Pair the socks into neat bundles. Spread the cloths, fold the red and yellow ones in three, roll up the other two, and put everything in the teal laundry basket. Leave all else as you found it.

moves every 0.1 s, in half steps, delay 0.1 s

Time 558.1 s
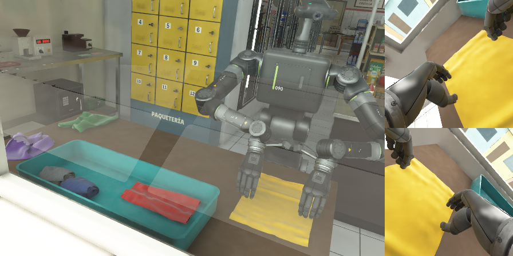C522 R568656487499600498467498406046t515516625i521577625m504577626r488577621l472580610e526600573 L611656466499600498555502584047t515484624i521423626m504422625r487422622l472420609e699613515

R496522495 L499522494
R498510499 L498510499
R499502502
hold
hold
hold
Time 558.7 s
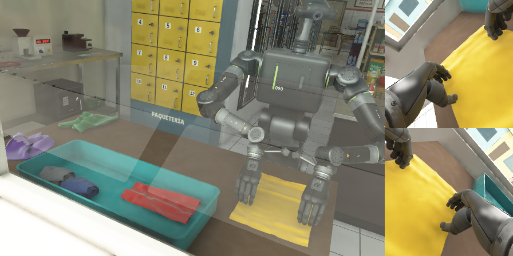C522 R568661486499600498467497406046t515516625i521577625m504577626r488577621l472580610e528603573 L610661465499600498554503584047t515484624i521423626m504422625r487422622l472420609e698614516

L499498502
R501502503 L499502502
R501506503 L499506502
R499510502 L499510502
R499510502 L499510502
R499510502 L499510502
R499508502e502498497 L499508502
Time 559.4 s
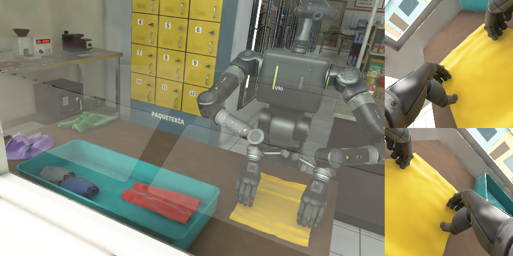C522 R568663485499600498467497406046t515516625i521577625m504577626r488577621l472580610e529604573 L610663464499600498554503584047t515484624i521423626m504422625r487422622l472420609e697615517

R499498502 L501498503
Rt501500500 Lt501499501
R499498502 Lt501499501
Lt500499500
hold
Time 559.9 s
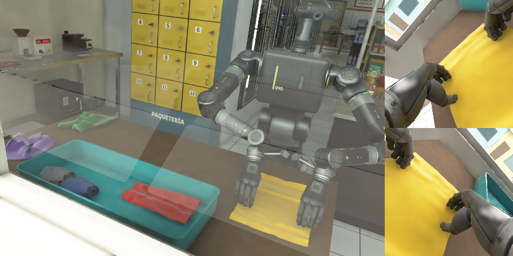C522 R568663485499600498467498406046t515516624i521577625m504577626r488577621l472580610e529603573 L610663464499600498554502584047t515485625i521423626m504422625r487422622l472420609e697615516

hold
Lt500499500
R499502502 L499500502
R499504502 L499502502
R499506502
L499504502
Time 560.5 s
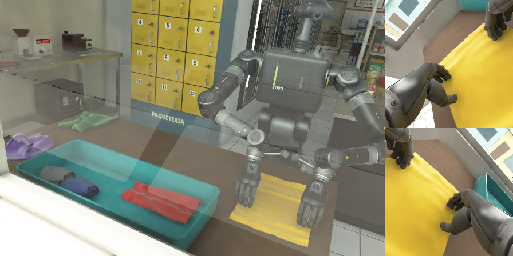C522 R568663485499600498467497406046t515516624i521577625m504577626r488577621l472580610e529603573 L610663464499600498554503584046t515484624i521423626m504422625r487422622l472420609e697615517

hold
Rt501501500
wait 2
R499506502t500505500i500495500m500494499r500495500l501496500 Lt501495500i500506500m500505500r500505500l500505500
hold
Ri500495500m500494500r500495500l500496500 Li500506500m500505500r500505500l500505500
Rt501505500i500495500m500496500r500495500l500496500 Lt500495500i500506500m500505500r500506500l500505500
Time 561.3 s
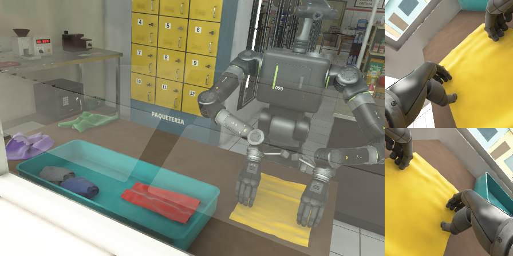C522 R568663485499600498467498406039t514518624i521572625m504572625r488573621l473576610e529603573 L610663464499600498554502584039t515482624i521428626m504427625r487427622l472425609e697615516

Ri500495500m500496500r500495500 Li500506500m500505500r500506500l500505500
Rt501504500i500495500m500495500r500495500l500496500 Lt500495500i500507500m500505500r500506500l500505500
Rt500505500i500495500m500495500r500495500l500496500 L500506500t501495500i500507500m500505500r500506500l501505500
Ri500495500m500495500r500495500l500495500 Lt501495500i500507500m500505500r500506500l501505500
Rt500505500i500495500m500495500r500495500l500495500 Lt501494500i500507500m500506500r500506500l500505500
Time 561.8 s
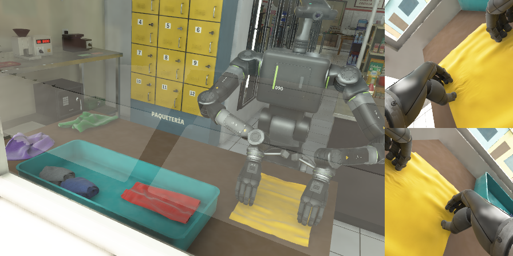C522 R568663485499600498467498406028t515522624i521565625m504565625r488565621l472570610e529603573 L610663464499600498554502584027t514478625i521438626m504434626r487436622l472432609e697615517

Rt501505500i500495500m500495500r500495500l500495500 L501504503t501494500i500507500m500506500r500506500l500505500
Rt501505500i500495500m500495500r500495500l500494500 Lt501494500i500507500m500506500r500506500l500505500
Rt501506500i500495500m500495500r500495500l500494500 Lt500493500i500508499m500506500r500506500l500505500
Rt500506500i500494500m500495500r500495500l500494500 L500506500t500493500i500508498m500506500r500506500l500505500
R498506503t500507500i500494500m500495500r500495500l500494500 Lt500493499m500506499r500506500l500505500
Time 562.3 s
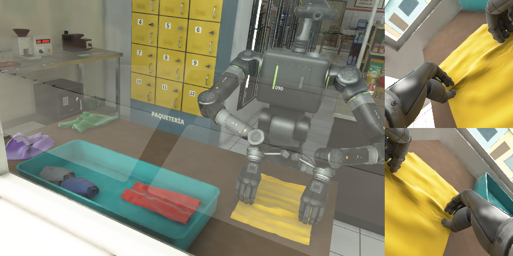C522 R568663485499600498467498406016t515526625i521558626m504557625r488557622l472561610e529603573 L610663465499600498554503584010t515471625i521449626m504443626r487445622l472440609e697615517

Rt500507500i500494500m500495500r500495500l500494500 L500504500t500493499m500506499r500506499l500505500
Rt500507500i500493499m500495500r500495500l500494500 Lt500493500m500505500r500505499l500505500
Rt500507500i500493498m500495500r500495500l501494500 Lm500505500l500505500
Rt500507500m500495500r500495500l501494499 L500506500t500493500m500504500l500505500
Rt500508499m500496500 L500506500t501491499
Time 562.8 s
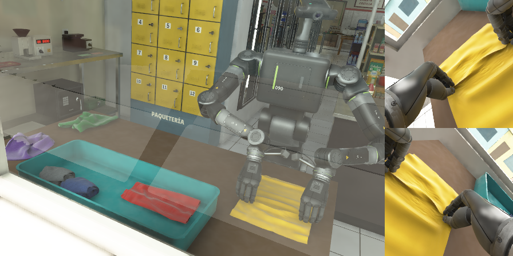C522 R568663485499600497467497406000t515535625i521548625m504550626r488550622l472552610e529603573 L610663465499600498554503584000t514465625i521451625m504451626r487453621l472448609e697615517

Rt500509499 Lt501492499i500501500m500501500
Rt501510497m500497498 L500506500t502482494i499508497m501505498
Rt502523491i499491496m501493496 Lt504469486i498516493m501509495
Rt504534483i498484492m501490494 L500504500t506459478i498521489m501512493
Rt505536480i497481490m501489494
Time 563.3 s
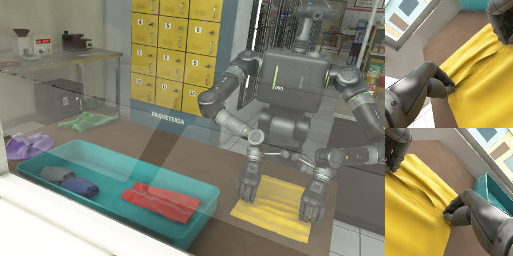C522 R568663485499600497467497406000t514542624i521548625m504547625r488547622l473549609e529603573 L610663464499600498554503584000t515462625i522451625m504453626r487453621l472451609e697615517

L499504502
R498506503t506531482 Lt505461479i497522489
hold
hold
L501506503
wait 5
R499500502 L501498503
R499492502 L499492502
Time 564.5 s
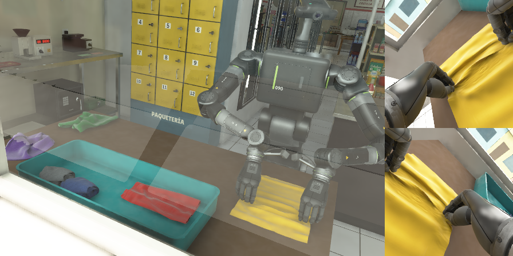C522 R568663485499600497467497406000t514545623i522548625m505547625r488547622l473549609e529603573 L610663464499600497554503584000t515461625i521450626m505453626r487453621l472451609e697615517

R499480502 L499480502
R498468503500502500500 L498468503500498500500
R499464504 L498462503
R501462503i496480490 L497462505
R501466503 L498468503
